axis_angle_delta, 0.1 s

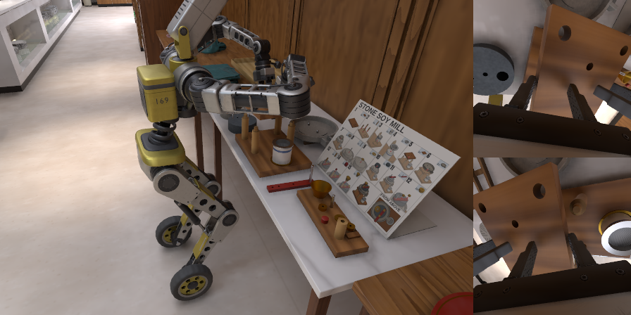R 386 -144 198, 0 34 -94, -2 -94 -34, 54. L 388 -17 195, -1 -35 -94, -1 -94 35, 55. Base. Camera -236 -1127 697, 34 77 -54, 92 -40 1

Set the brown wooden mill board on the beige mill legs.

right position: -0.2 1.4 0.2; rotation: 0.99 -0.09 0.12 3.4; gripper: 5.0
left position: -0.2 -1.4 0.4; rotation: -0.99 -0.10 -0.04 3.7; gripper: 5.0
base: -0.7 0.0 -1.5
